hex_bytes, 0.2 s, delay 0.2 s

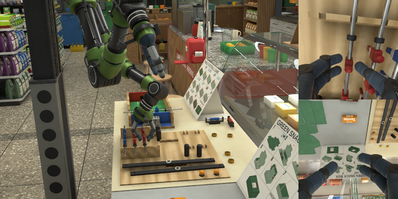R 21 254 1064, 34 94 5, -15 0 99, 36, tips 0 -27 145, 12 26 147, -12 26 147. L -48 687 1563, 0 100 0, -100 0 -8, 21, tips 0 20 145, 12 -18 147, -12 -18 147. Base. Camera 1559, -1 31 95, 100 4 0

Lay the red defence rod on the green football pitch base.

800800800800800800B8280080080080080080080080080080480C80C800800800F328007E1800800828800800820800800800800
